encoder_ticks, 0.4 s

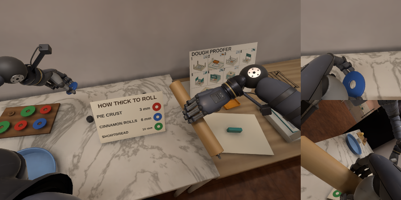R joints 66 33 -70 89 -59 80 86, 456 -39 204, -1 36 -93, -74 63 25, 41, tips 15 18 124, 20 75 125, 4 75 125, -12 75 122, -27 73 110. L joints 58 106 -73 120 66 -43 90, 432 475 226, 25 -42 -87, -63 -75 18, 55, tips 15 -11 125, 24 -81 125, 6 -82 125, -10 -41 60, -22 -40 54. Torso joints 812. Base. Camera 124 24 659, 61 20 -77, 31 -95 0
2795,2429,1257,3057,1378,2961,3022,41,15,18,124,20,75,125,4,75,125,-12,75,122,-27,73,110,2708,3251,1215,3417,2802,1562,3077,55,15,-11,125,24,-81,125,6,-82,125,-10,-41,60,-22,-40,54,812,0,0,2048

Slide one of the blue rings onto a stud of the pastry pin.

2756,2515,1299,3049,1428,2798,3211,27,14,60,108,20,52,119,4,60,121,-12,68,120,-27,70,109,2732,3161,1251,3516,2705,1547,3256,41,15,-17,124,24,-80,125,6,-79,125,-11,-41,60,-21,-41,55,812,0,0,2048
